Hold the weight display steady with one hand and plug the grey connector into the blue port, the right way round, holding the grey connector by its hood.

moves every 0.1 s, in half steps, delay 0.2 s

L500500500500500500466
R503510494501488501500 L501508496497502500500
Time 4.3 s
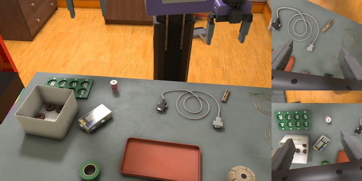C545 R450605444500600500600500503094e411585509 L560620418500600500600500503094e601542487

R504528484506472503500 L500520489494504500500
R507552470511448506500 L500538477489508500500
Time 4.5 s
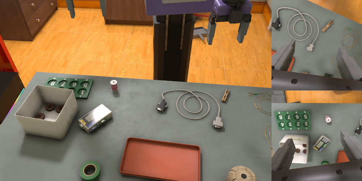C545 R450605444500600500600500503094e411585509 L560620418500600500600500503070e601542487

R510574459516426507500 L500554463484510501500
R511590449518410510500 L498568453480514500500
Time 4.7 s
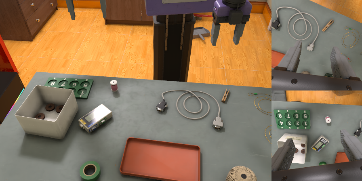C545 R450607443499600501599501511094e411584509 L560621417500600498600500502060e601542487

R513596445520402511500 L498578448476514501500
R513600442518400513500 L500584446476516501500
